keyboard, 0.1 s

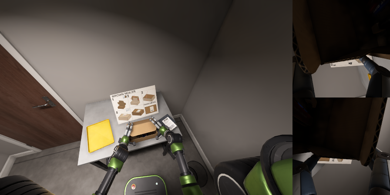R 60 781 423, -64 12 76, -30 -95 -10, 91, tips 0 -56 145, 12 52 147, -12 52 147. L -136 785 373, 16 11 98, -31 95 -6, 83, tips 0 50 145, 12 -51 146, -12 -49 147. Base. Camera 941, 0 75 66, 100 0 0

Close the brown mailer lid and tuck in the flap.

R> d3 r2 s3 x1 L> s1 x2
